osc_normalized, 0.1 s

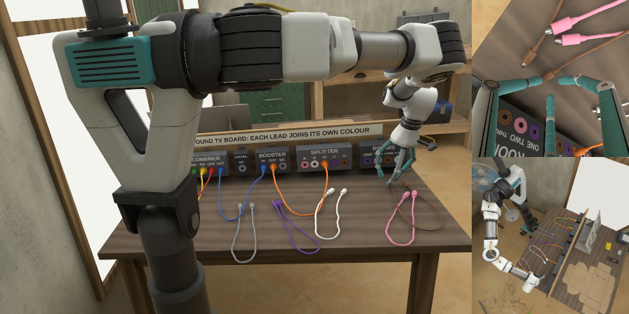R 620 -494 32, 13 22 -97, -47 87 14, 32, tips 0 -23 200, 19 11 200, -19 11 200. Base. Camera -497 -338 616, 87 29 -40, 27 -96 -11

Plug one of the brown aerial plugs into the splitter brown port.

[-0.001, -0.002, 0.000, -0.004, -0.003, -0.020, 0.64, 0.000, 0.000, 0.000, 0.000, 0.000, 0.000, 0.000, 0.000, 0.000, 0.000, 0.000, 0.000]
